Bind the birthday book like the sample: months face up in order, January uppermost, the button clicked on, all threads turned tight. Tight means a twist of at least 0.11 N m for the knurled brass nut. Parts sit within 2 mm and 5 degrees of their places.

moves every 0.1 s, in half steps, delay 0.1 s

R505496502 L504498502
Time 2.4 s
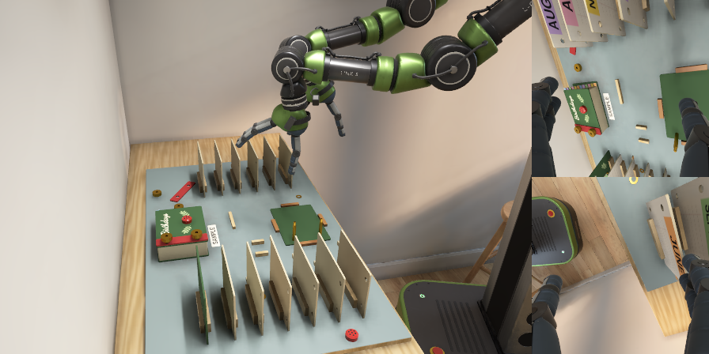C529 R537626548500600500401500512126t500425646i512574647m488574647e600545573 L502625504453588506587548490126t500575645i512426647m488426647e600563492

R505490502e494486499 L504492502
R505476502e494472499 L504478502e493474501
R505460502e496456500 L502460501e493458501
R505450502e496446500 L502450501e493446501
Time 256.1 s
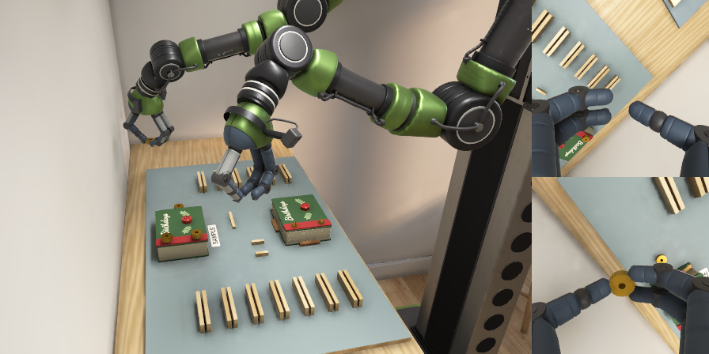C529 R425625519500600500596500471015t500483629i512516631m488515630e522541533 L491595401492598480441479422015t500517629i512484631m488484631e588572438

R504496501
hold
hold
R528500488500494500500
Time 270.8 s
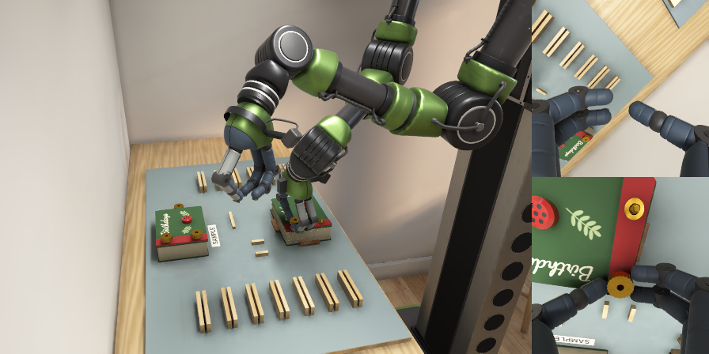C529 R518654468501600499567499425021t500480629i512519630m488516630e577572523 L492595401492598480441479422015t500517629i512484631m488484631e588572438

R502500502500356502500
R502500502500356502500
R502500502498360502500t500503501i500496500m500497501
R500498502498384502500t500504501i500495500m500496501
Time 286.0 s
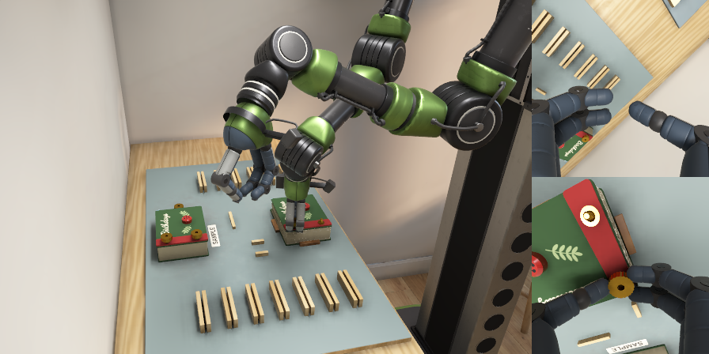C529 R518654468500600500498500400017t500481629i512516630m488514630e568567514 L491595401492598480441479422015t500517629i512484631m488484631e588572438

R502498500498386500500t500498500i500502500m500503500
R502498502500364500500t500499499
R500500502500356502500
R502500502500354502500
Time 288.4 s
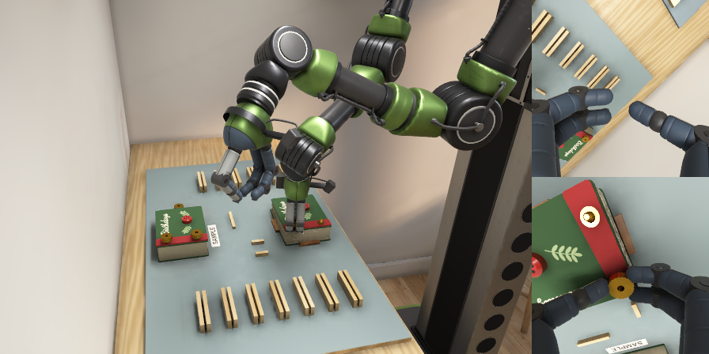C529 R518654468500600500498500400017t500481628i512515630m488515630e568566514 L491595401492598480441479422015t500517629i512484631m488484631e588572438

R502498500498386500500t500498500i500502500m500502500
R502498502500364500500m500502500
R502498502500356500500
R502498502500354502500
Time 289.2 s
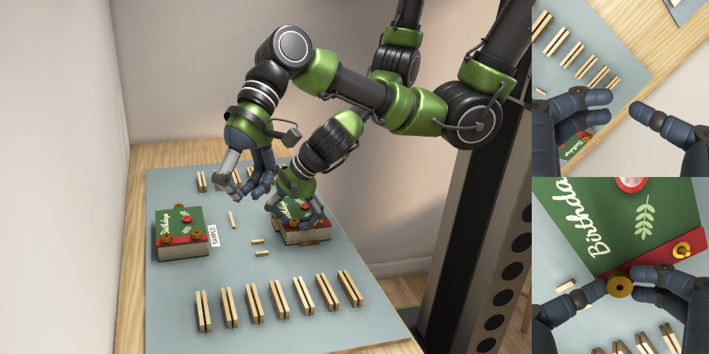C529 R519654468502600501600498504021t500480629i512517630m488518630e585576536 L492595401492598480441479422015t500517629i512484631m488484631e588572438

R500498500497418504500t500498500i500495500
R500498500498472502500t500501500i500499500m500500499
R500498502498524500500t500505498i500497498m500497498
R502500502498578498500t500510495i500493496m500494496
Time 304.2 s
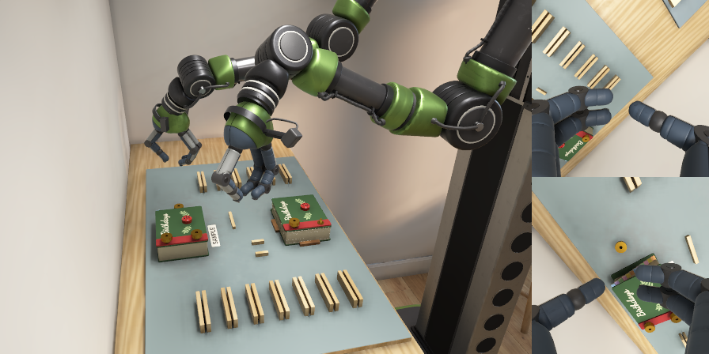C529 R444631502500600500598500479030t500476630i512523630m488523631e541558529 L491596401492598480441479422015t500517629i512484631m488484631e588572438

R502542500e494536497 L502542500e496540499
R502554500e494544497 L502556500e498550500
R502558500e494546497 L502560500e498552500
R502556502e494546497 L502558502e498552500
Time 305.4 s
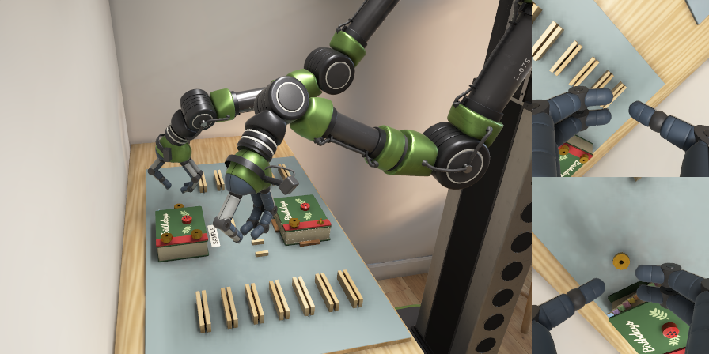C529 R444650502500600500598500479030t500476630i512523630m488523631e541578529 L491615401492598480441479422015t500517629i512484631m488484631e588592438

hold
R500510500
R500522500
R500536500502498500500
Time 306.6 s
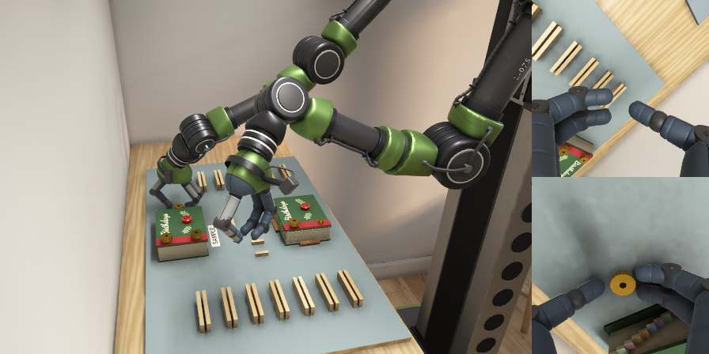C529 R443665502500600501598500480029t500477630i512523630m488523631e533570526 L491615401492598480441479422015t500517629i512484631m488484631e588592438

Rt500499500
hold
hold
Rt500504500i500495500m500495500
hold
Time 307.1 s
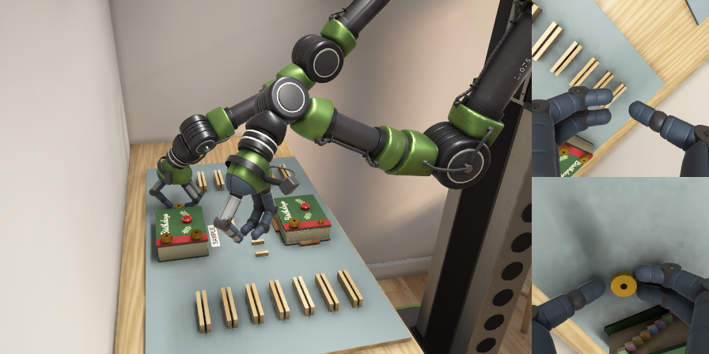C529 R443665502499600501598501479028t500477629i512522630m488523631e533569525 L491615401492598480441479422015t500517629i512484631m488484631e588592438

Rt500504501i500495500m500495500
Rt500504501i500495500m500495500
Rt500504501i500495500m500495500
Rt500504500i500495500m500495500
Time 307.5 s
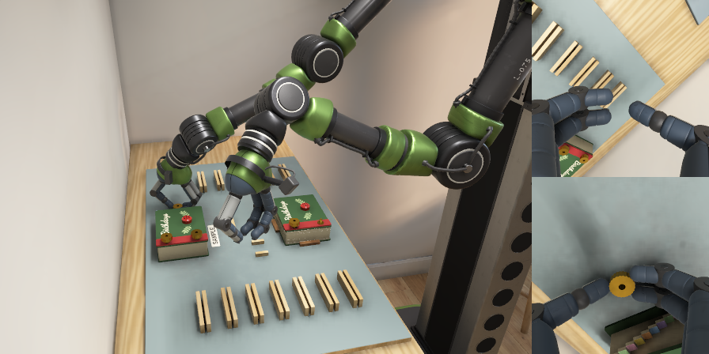C529 R443665502499600501598501479018t500482629i512516631m488517631e533569525 L491615401492598480441479422015t500517629i512484631m488484631e588592438

Rt500501499i500499499m500499499
Rt500503498i500498498m500498498
R508500501t500506497i500497498m500497498
Rt500506497i500496498m500496498
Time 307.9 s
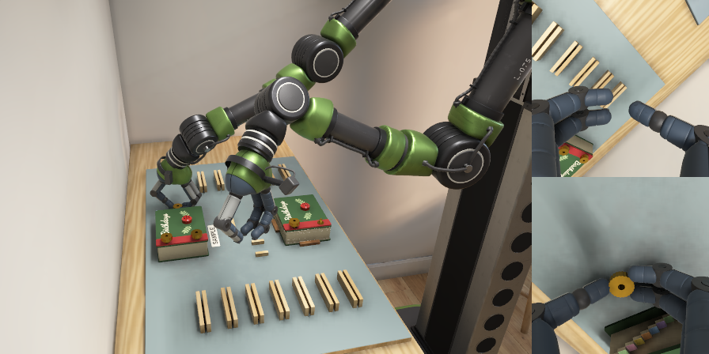C529 R443665502500600501598501479017t500482629i512516630m488516630e533569525 L491615401492598480441479422015t500517629i512484631m488484631e588592438

hold
Rm500495498
R504498503
hold
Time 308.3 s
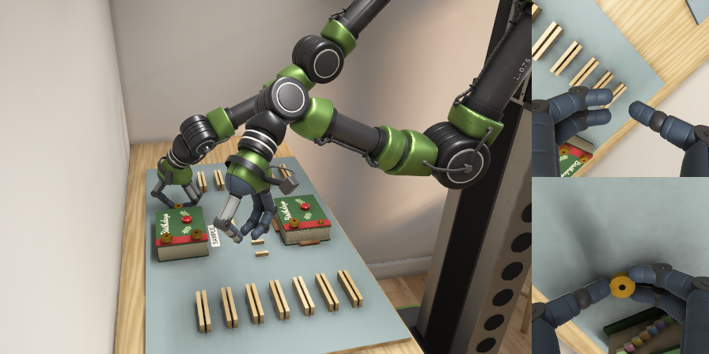C529 R444665501500600501598500479016t500483628i512516630m488516630e533570525 L491615401492598480441479422015t500517629i512484631m488484631e588592438

hold
hold
R504494503e496492499 L502494500
R504482503e496480499 L502482500e496482499
R504462503e498466500 L502464500e496466499
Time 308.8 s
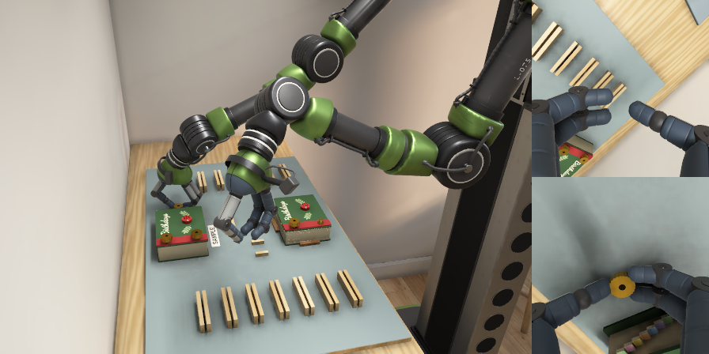C529 R444665502500600501598500479016t500483628i512516630m488516630e533569526 L491614401492598480441479422015t500517629i512484631m488484631e588591438

R504444501e504458503 L502446502e496452499
R506434501e508456503 L504438503e494448499
R506438501e504452503 L504440503e494446499
R504442503e496446499 L502446500e496448499
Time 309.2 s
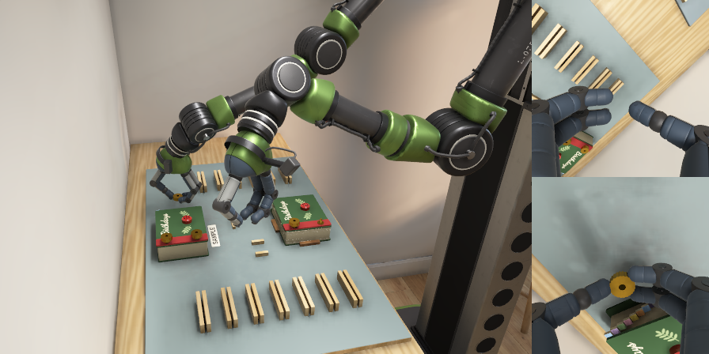C529 R444655501500600500598500479016t500483628i512516630m488516630e535563526 L492604401492598480441479422015t500517629i512484631m488484631e588583438

R504448503e492442499 L502448500e496448499
R502450502e490440497 L502452500e496448499
R502460500e481430493 L502462500e500450500
Re483448493 Le500466500
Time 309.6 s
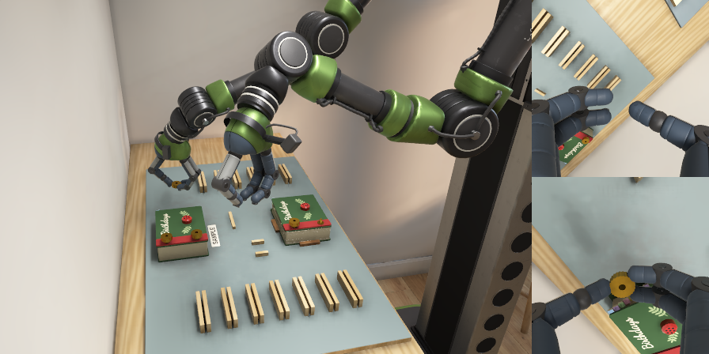C529 R444647502500600501598500479016t500483628i512516630m488516630e534553526 L491596401492598480441479422015t500517629i512484631m488484631e588574438

hold
hold
hold
hold
hold
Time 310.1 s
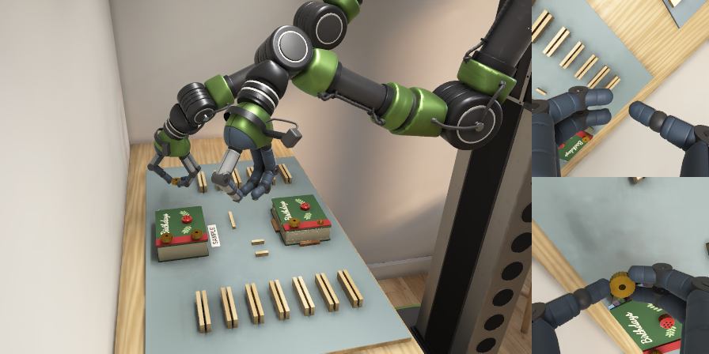C529 R443646501500600501598500479016t500483628i512516630m488516630e533550525 L491595401492598480441479422015t500517629i512484631m488484631e588572438

R529496494500494500500
R557496484500488500500
R589498475500482500500
R608496468500476500500t500504499i500495498
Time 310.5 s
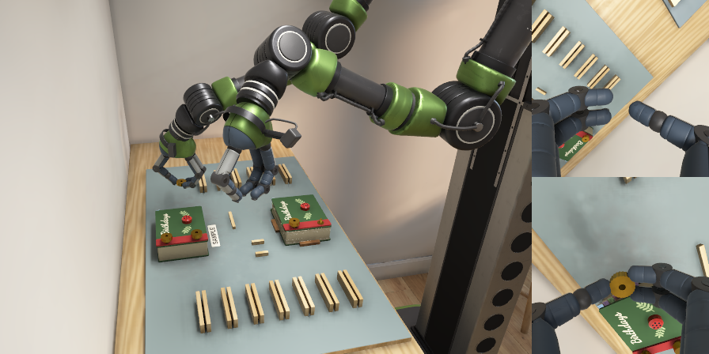C529 R451646499500600501599500485016t500483628i512516630m488516630e544559528 L491595401492598480441479422015t500517629i512484631m488484631e588572438

R619498463498474500500
R621498461498472500500
R619498461500472500500
R619498461500472500500
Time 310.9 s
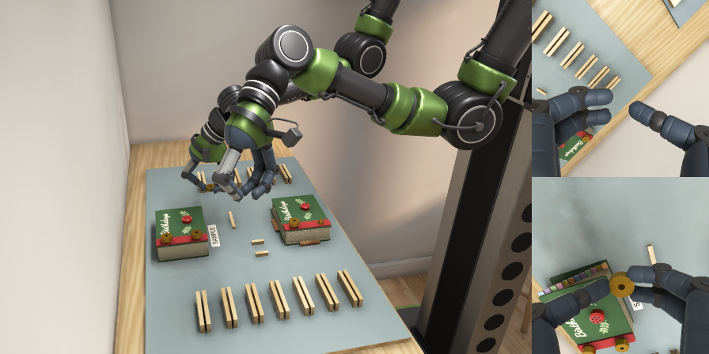C529 R472645492499600500600501502016t500482629i512515630m488515630e564571532 L492595401492598480441479422015t500517629i512484631m488484631e588572438

R621498461500472500500
R621500463498472498500
R621500463498472498500
R621500461498472498500
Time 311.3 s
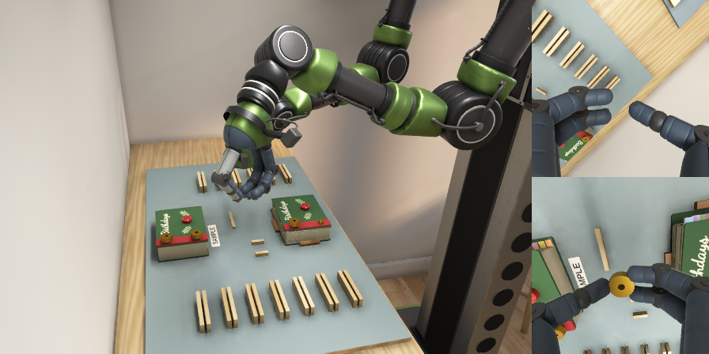C529 R493646484500600500598500519016t500482629i512515630m488515630e579576538 L491595401492598480441479422015t500517629i512484631m488484631e588572438

R621500461500472500500
R621500461500472500500
R619500463500474500500
R619500463498474498500
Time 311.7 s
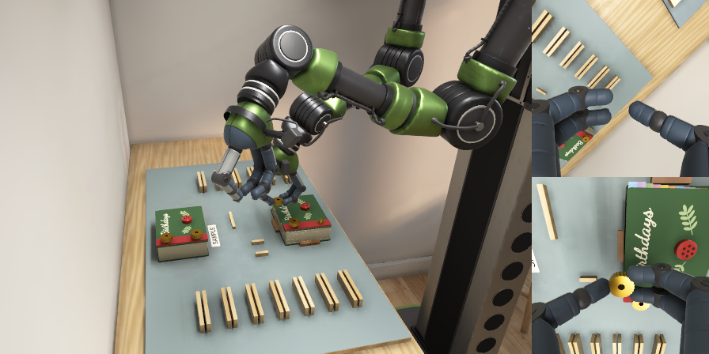C529 R514646477499600500594501535016t500482629i512515630m488515630e590578544 L491595401492598480441479422015t500517629i512484631m488484631e588572438

R614500464498474498500
R606498467498476498500
R583498474500480500500
R560500481500486500500
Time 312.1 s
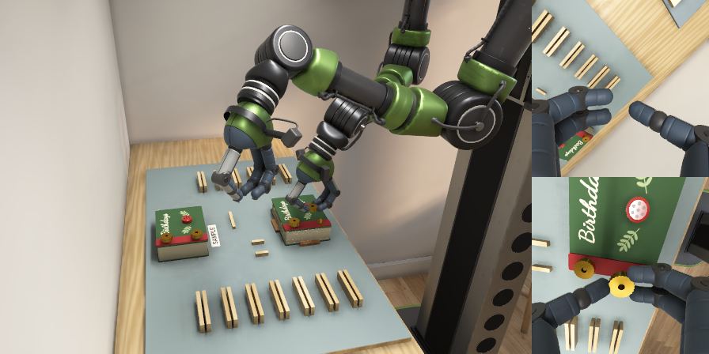C529 R532646470499600500587501549016t500482629i512515630m488515630e596578550 L492595401492598480441479422015t500517629i512484631m488484631e588572438

R534500491
hold
R504498501498500498500
hold
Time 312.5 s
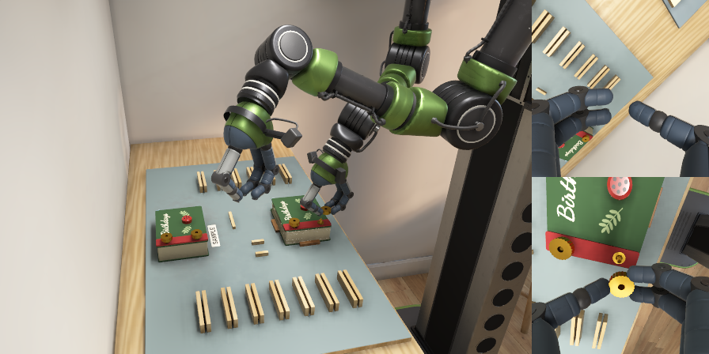C529 R536646469500600500586500551016t500482629i512515630m488515630e596578551 L491595401492598480441479422015t500517629i512484631m488484631e588572438

hold
R502500502
R495508509
R487516518
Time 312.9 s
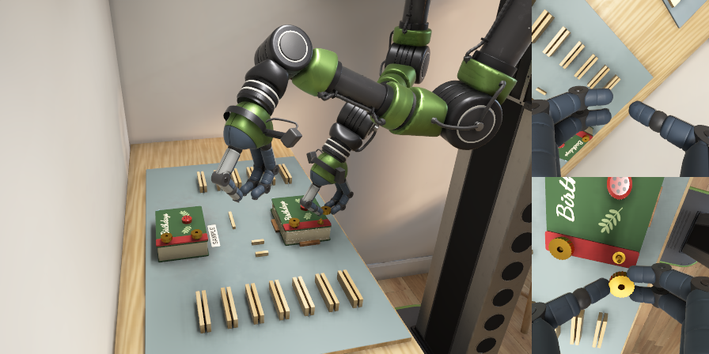C529 R536646469500600499586500551016t500482629i512515630m488515630e596578551 L491595401492598480441479422015t500517629i512484631m488484631e588572438

R489520517
R494518511
R499516504
hold
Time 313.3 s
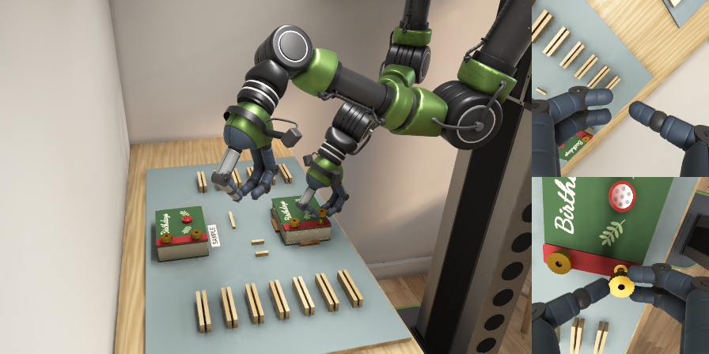C529 R534650471500600499586500551016t500482629i512515630m488515630e597578551 L491595401492598480441479422015t500517629i512484631m488484631e588572438

R502506500
R502504500
R502506500
R502506500
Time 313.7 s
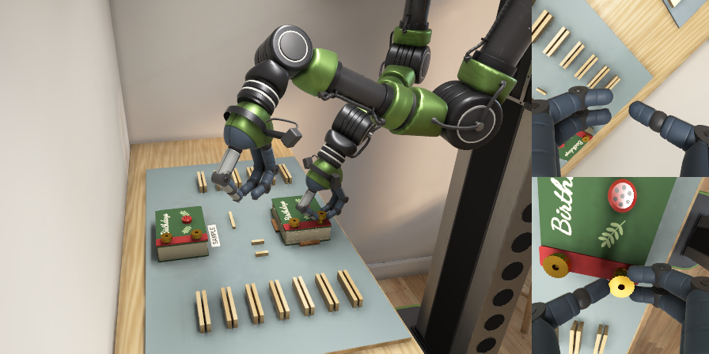C529 R534651471500600499586500551016t500482629i512515630m488515630e596578551 L491595401492598480441479422015t500517629i512484631m488484631e588572438

R502506500
R502506502
R502506502t500506497i500496498m500497498
hold
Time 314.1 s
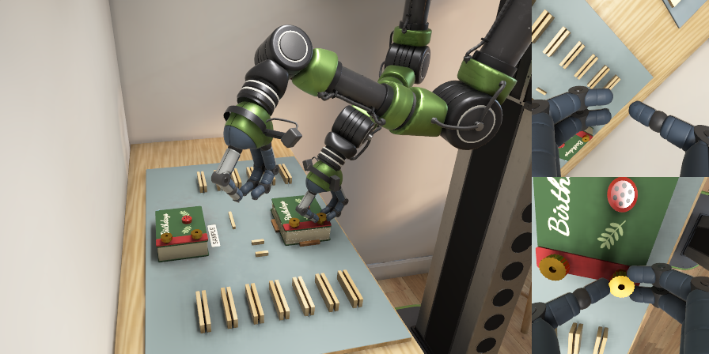C529 R534652471500600499586500551016t500482629i512515630m488515630e596578551 L491595401492598480441479422015t500517629i512484631m488484631e588572438

R502502500
hold
R502502500
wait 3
R502498500502512500500t500508496i500494497m500494498
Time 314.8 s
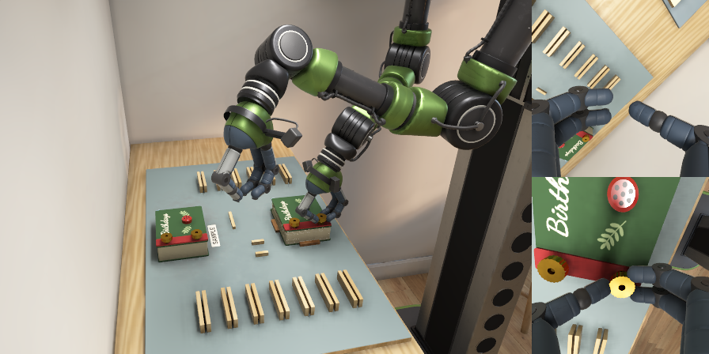C529 R534653471500600499586500551015t500483629i512515630m488516630e596578551 L491595401492598480441479422015t500517629i512484631m488484631e588572438

R502498500502530500500t500510495i500492496m500493497
R502498500502564500500
R502498502502598500500m500493497
R502498502500624502500
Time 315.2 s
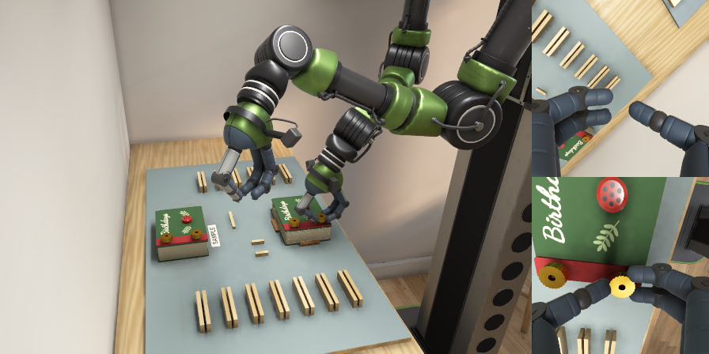C529 R534653471501600500596499529015t500483628i512515630m488515630e594578547 L491595401492598480441479422015t500517629i512484631m488484631e588572438

R500498500500638502500
R500498500502644502500
R500498500502646502500
R502498500502646502500
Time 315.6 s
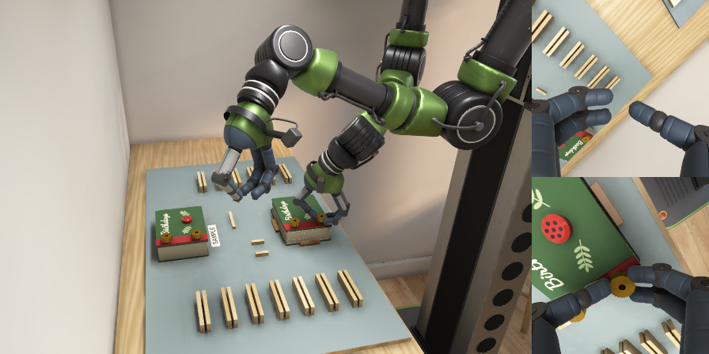C529 R534653472500600500586499449014t500484628i512515630m488515630e588577535 L492595401492598480441479422015t500517629i512484631m488484631e588572438

R502498500502644500500
R500498500502616500500
R500498500502578500500t500508496i500493498m500494498
R500500500500532500500t500503498i500497499m500497499
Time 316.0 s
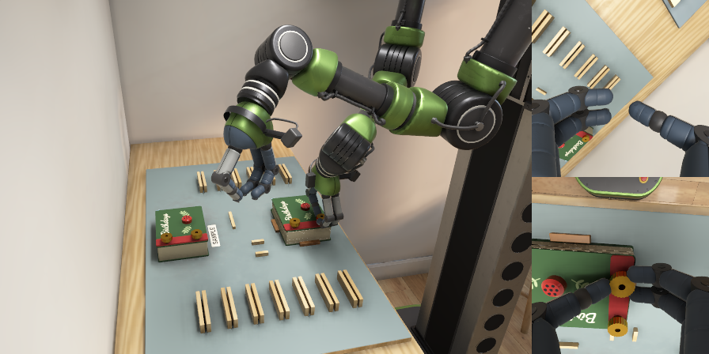C529 R534653472499600500524501403014t500483628i512515630m488515630e581574526 L491595401492598480441479422015t500517629i512484631m488484631e588572438

R502502500500494498500t500499500i500501500m500501500
R502504500500444498500t500498500i500502500m500502500
R502504500500400498500t500498500i500503500m500503500
R502502500500370498500
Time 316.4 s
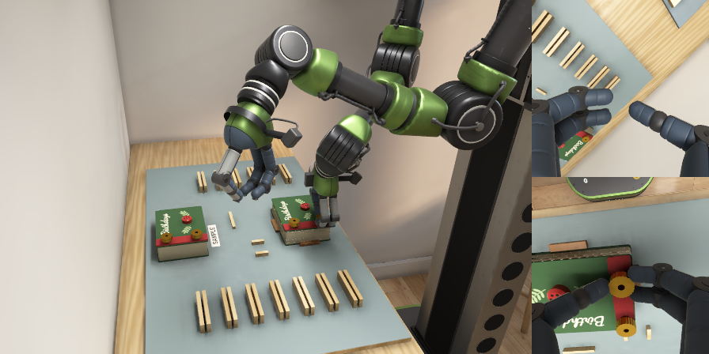C529 R534653472500600501534501406018t500481629i512517630m488516630e583575528 L492595401492598480441479422015t500517629i512484631m488484631e588572438

R500498500500358500500
R502498500500354500500
R502498502500354500500
R502498502500358500500
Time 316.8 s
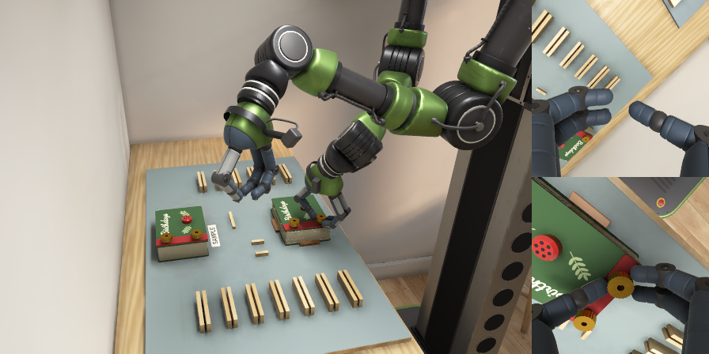C529 R534653471501600501593499464021t500480629i512518630m488518630e590577540 L492595401492598480441479422015t500517629i512484631m488484631e588572438

R502498502498364502500t500499500
R500498500498388502500i500496501m500496501
R500498500496422501500
R500498500498462502500i500496500m500495500
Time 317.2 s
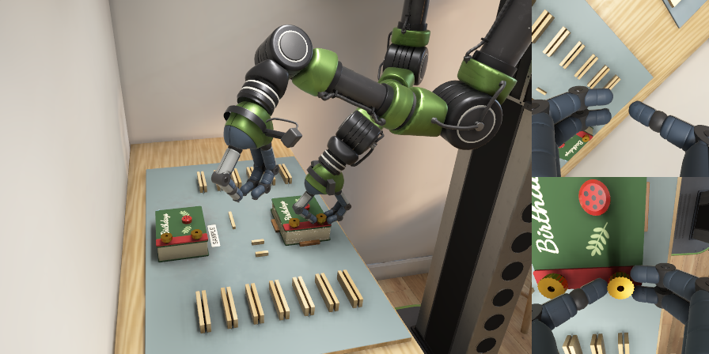C529 R534653471500600502592499539021t500479629i512517631m488517631e595578549 L491595401492598480441479422015t500517629i512484631m488484631e588572438

R500500502498500502500i500500499m500497500
R500500502500542500500t500503499i500497498m500498498
R500500502500584500500t500506497i500495497m500496497
R500500500500618500500t500510495i500492497m500493496
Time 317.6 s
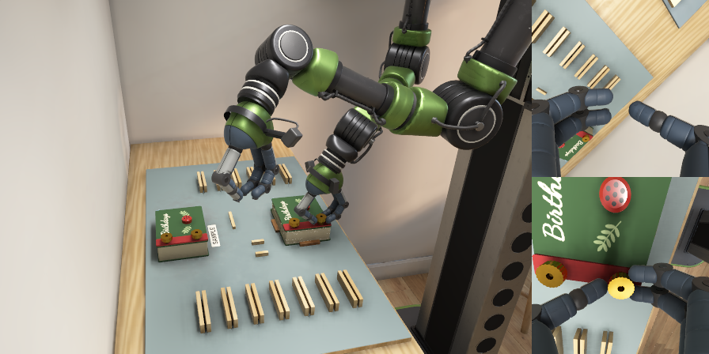C529 R534653471500600501593500536018t500480629i512516630m488515631e595578548 L492595401492598480441479422015t500517629i512484631m488484631e588572438

R500498500500636502500t500509495i500493497m500492496
R500498500500644502500t500509495i500493497
R500496500502646502500t500508496m500492496
R500496500502646502500
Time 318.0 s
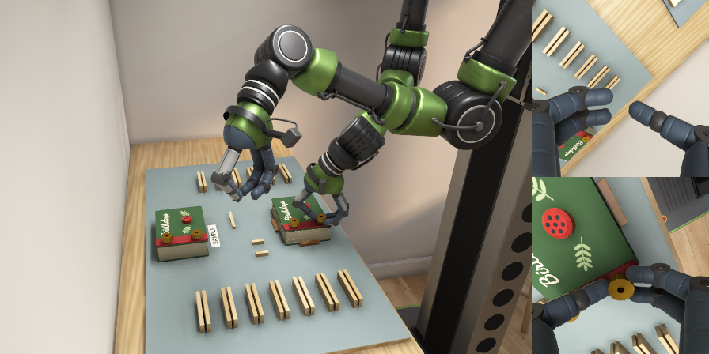C529 R534654471501600499590499457015t500482627i512514630m488514630e589577537 L491595401492598480441479422015t500517629i512484631m488484631e588572438

R500496500502646500500
R500496502502630500500m500492497
R500496502502596500500
R500496502504552501500t500505498i500496498m500496498
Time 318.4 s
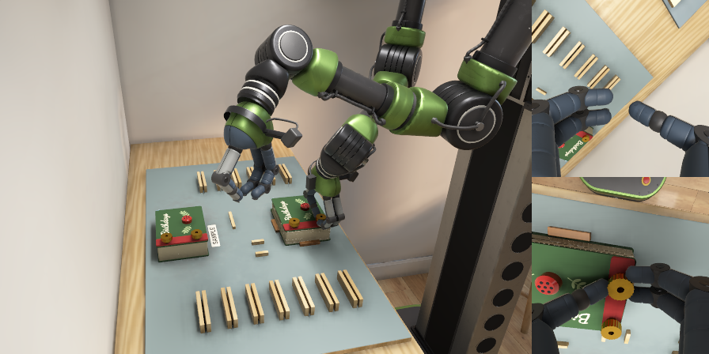C529 R534654471500600499530500404015t500482628i512514630m488514630e582574526 L491595401492598480441479422015t500517629i512484631m488484631e588572438

R502496502502510500500t500501500i500499500m500499500
R500496502500466498500t500499500i500501500m500501500
R500498502500418498500t500498500i500502500m500502500
R500498502500380498500t500498499m500502499
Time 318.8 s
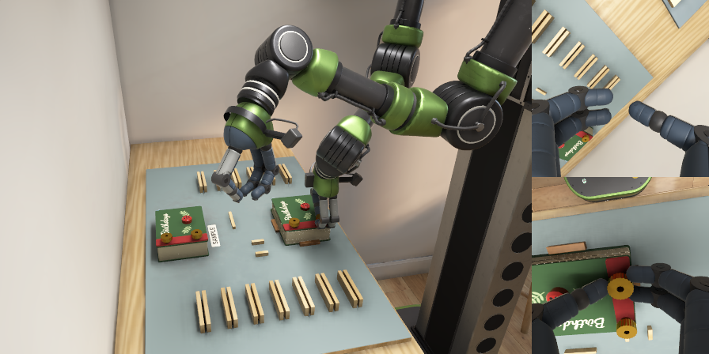C529 R534653471500600500528500404018t500480628i512515630m488515631e582574527 L492595401492598480441479422015t500517629i512484631m488484631e588572438

R502500502500362500500
R502498502500356500500i500500499
R502498502500356502500t500502500
R502498502500356502500
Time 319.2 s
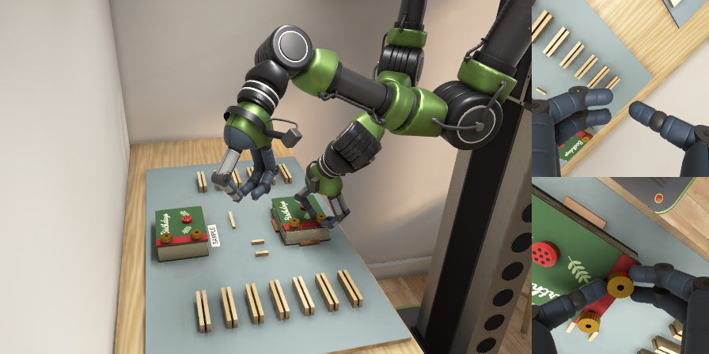C529 R534653471501600501590499456021t500479628i512517630m488516630e590577539 L492595401492598480441479422015t500517629i512484631m488484631e588572438

R502500502500360502500
R502500502498374502500t500498502i500501501m500496501
R500498500498408502500
R500498500498446502500m500499501
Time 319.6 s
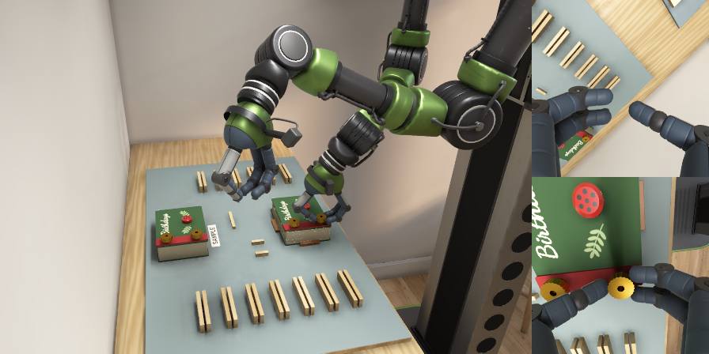C529 R534653471500600501594499535020t500479629i512517630m488515630e595578549 L491595401492598480441479422015t500517629i512484631m488484631e588572438

R500498500498486502500t500503499i500498499m500500499
R502500502498524500500t500508496i500494498m500496497
R501500504500568498500t500512494i500491496m500493496
R502500502500604498500t500509495m500493496
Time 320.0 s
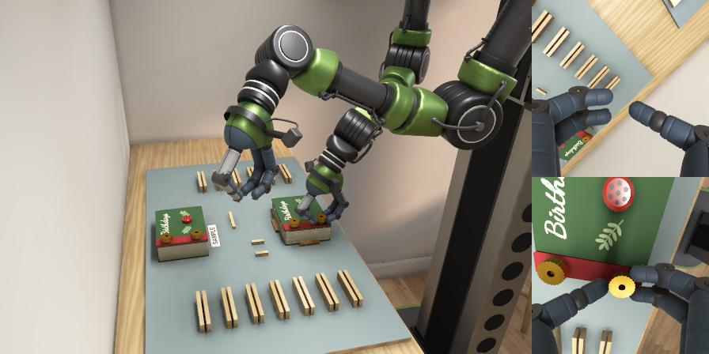C529 R534653471499600500592500540016t500482628i512516630m488515630e595578549 L492595401492598480441479422015t500517629i512484631m488484631e588572438

R502500502500630500500t500506498i500495498m500495498
R502498502500640502500
R502498502501644504500t500506498i500494498m500495498
R502498500502646502500t500508496i500493497m500494497
